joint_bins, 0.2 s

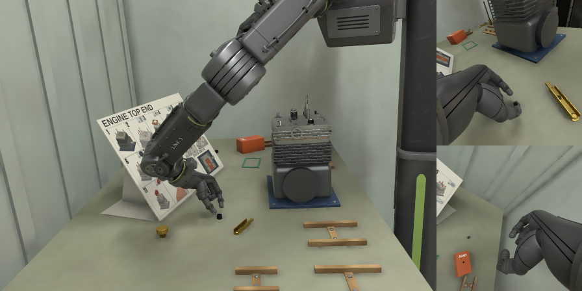R joints 115 77 -112 134 63 -68 63, 451 -265 1138, 0 0 -100, 100 0 0, 14, tips 14 20 91, 14 57 92, 5 37 62, -8 34 56, -18 32 50. L joints 38 47 -76 59 114 -74 -91, 345 292 772, -45 3 -89, 6 100 0, 13, tips 13 -21 104, 12 -57 105, 6 -36 62, -8 -34 56, -18 -33 50. Torso joints 834. Base. Camera -69 1075 1184, 43 -86 -27, -90 -43 -8

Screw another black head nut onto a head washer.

128 128 128 128 128 128 128 46 128 128 128 128 128 128 128 128 128 128 128 128 128 128 128 122 144 132 158 122 150 121 42 128 128 128 128 128 128 128 128 128 128 128 128 128 128 128 128 128 128 128
